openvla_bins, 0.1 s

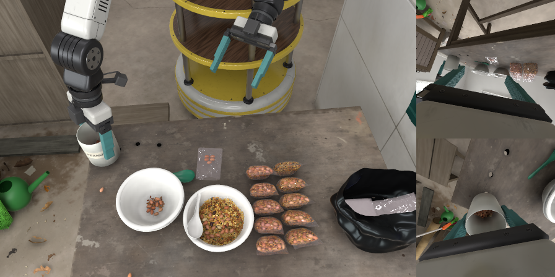R -277 11 861, -8 68 73, 70 56 -45, 85. L 68 -165 886, -43 90 -2, 85 40 -34, 110. Camera 744, -5 -59 -81

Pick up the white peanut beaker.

128 128 128 128 128 128 191 128 128 128 128 128 128 255
